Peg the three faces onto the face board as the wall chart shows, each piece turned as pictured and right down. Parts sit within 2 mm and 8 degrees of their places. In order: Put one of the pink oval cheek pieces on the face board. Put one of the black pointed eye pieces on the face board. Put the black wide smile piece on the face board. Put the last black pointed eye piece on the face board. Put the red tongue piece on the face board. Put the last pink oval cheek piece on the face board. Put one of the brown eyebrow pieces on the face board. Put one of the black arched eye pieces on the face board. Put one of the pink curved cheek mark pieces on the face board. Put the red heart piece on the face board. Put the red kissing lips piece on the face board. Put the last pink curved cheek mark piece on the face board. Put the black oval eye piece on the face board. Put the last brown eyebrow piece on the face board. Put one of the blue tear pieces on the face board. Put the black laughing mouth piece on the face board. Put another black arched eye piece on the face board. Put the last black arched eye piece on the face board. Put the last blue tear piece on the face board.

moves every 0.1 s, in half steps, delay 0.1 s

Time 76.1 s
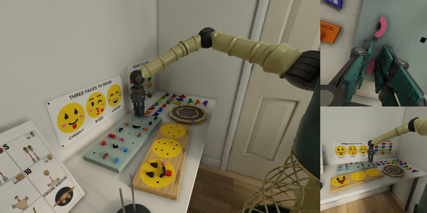C525 R468613470501600500459501409013e571503503

R500498500
R500486500
R501472498
R503464489500506500500
R507462475500514500500e507490502
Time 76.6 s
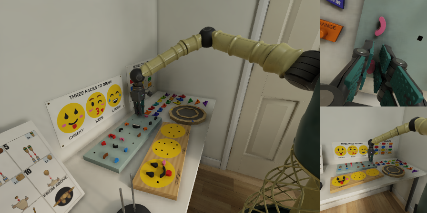C525 R468609470500600500458500409012e572501504

R511464446500522500500e503484497
R518466421500530500500e494474487
R523474399500534500500e483468478
R528482385500536500500e474468470
R528488379499536498500e468468464
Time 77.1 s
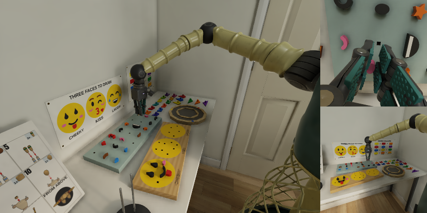C525 R472602451500600501437500422012e571496501

R526492381498534499500e464470459
R527494383498534499500e463466453
R528494381498536501500e461466449
R528494379500536500500e458468444
R526496381500534500500e456468438
